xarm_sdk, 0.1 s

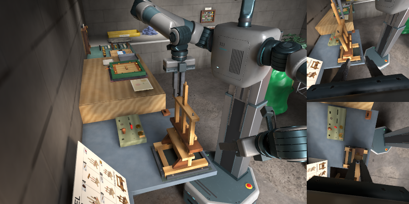R 493 7 319, 0 0 -100, -94 35 0, 16. L 531 334 268, -27 -70 -66, -94 35 0, 60. Base. Camera 1054 623 759, -49 -71 -50, -81 58 -3
right.set_servo_cartesian([492.6, 7.2, 318.9, -180.0, 0.0, -110.7])
right.set_gripper_position(104)
left.set_servo_cartesian([531.3, 334.5, 267.6, 179.6, -48.8, -110.1])
left.set_gripper_position(396)
base.move(0.0, 0.0, 0.0)

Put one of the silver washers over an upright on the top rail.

right.set_servo_cartesian([493.0, 7.3, 317.1, -180.0, -0.1, -110.7])
right.set_gripper_position(177)
left.set_servo_cartesian([531.5, 334.3, 267.5, 179.6, -48.8, -110.1])
base.move(-0.1, -0.1, 0.0)
